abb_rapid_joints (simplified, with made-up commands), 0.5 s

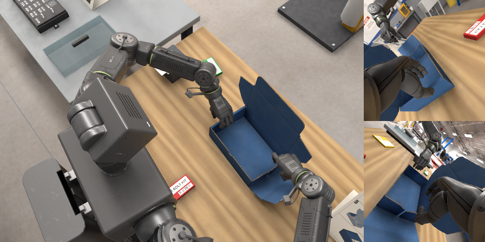R joints 56 53 -70 95 111 -52 -61, 495 -146 962, 4 21 -98, 12 97 22, 19, tips 13 17 90, 14 61 91, 6 36 62, -8 34 54, -18 33 48. L joints 52 51 -73 103 94 -51 -49, 442 123 910, 1 -6 -100, -5 100 -6, 35, tips 13 -16 104, 18 -63 105, 3 -63 105, -10 -63 102, -23 -74 92. Torso joints 802. Base. Camera 84 -303 2034, 19 40 -90, 86 -51 -4
T_ROB_R: MoveAbsJ [56.0,53.2,-69.8,94.9,111.1,-51.7,-61.1], v10, fine, tool0;
T_ROB_R: g_MoveTo 18.8;
T_ROB_R: Set_thumb [13.5,17.3,90.0];
T_ROB_R: Set_index [13.8,60.8,91.5];
T_ROB_R: Set_middle [5.5,36.5,61.6];
T_ROB_R: Set_ring [-8.0,33.8,54.0];
T_ROB_R: Set_little [-18.3,33.2,47.6];
T_ROB_L: MoveAbsJ [51.7,51.5,-73.3,103.3,93.6,-51.4,-49.3], v10, fine, tool0;
T_ROB_L: g_MoveTo 34.5;
T_ROB_L: Set_thumb [13.1,-15.8,104.2];
T_ROB_L: Set_index [18.0,-63.4,105.4];
T_ROB_L: Set_middle [3.3,-62.6,105.1];
T_ROB_L: Set_ring [-10.2,-63.4,102.0];
T_ROB_L: Set_little [-22.9,-74.1,91.6];
Set_torso [802.0];
Set_base [0.0,0.0,0.0];

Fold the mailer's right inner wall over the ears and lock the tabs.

T_ROB_R: MoveAbsJ [55.7,53.8,-69.1,94.7,113.5,-52.4,-62.0], v20, fine, tool0;
T_ROB_R: Set_thumb [13.4,17.3,89.9];
T_ROB_R: Set_index [13.9,60.6,91.6];
T_ROB_R: Set_middle [5.5,36.5,61.8];
T_ROB_R: Set_ring [-8.0,33.9,55.6];
T_ROB_R: Set_little [-17.3,33.2,49.6];
T_ROB_L: MoveAbsJ [54.5,44.9,-74.6,104.2,71.5,-47.6,-11.9], v150, fine, tool0;
T_ROB_L: g_MoveTo 33.7;
T_ROB_L: Set_thumb [13.0,-16.0,104.2];
T_ROB_L: Set_index [18.0,-62.2,105.4];
T_ROB_L: Set_middle [3.3,-62.3,105.0];
T_ROB_L: Set_ring [-10.2,-63.6,102.2];
T_ROB_L: Set_little [-22.9,-65.1,91.6];
